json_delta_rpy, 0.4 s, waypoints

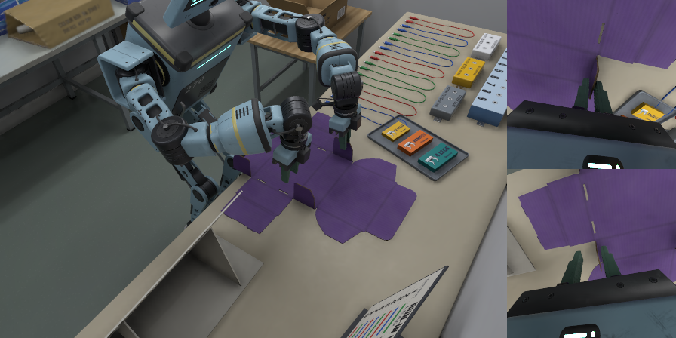R 614 -211 113, -8 0 -100, 1 100 0, 34. L 661 25 64, 8 1 -100, 0 100 1, 11. Base. Camera 1027 -837 913, -46 53 -72, 80 60 -7

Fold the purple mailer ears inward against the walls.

{"right": {"position": {"x": 0.1, "y": -0.2, "z": -0.2}}, "left": {"position": {"x": -0.1, "y": -0.2, "z": 0.0}, "rotation": {"roll": 0.0, "pitch": -0.1, "yaw": 0.0}, "grip": 0.00}}
